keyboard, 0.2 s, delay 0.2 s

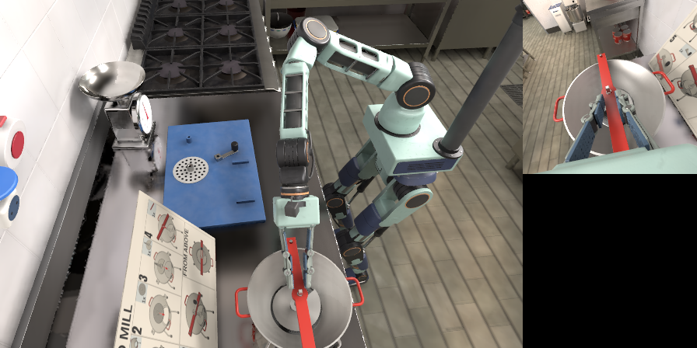R 88 714 297, 5 66 -75, -100 -2 -8, 25. Base. Camera 881, 1 77 64, 100 -1 0

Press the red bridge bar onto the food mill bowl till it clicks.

> a2 r13 s3 x25
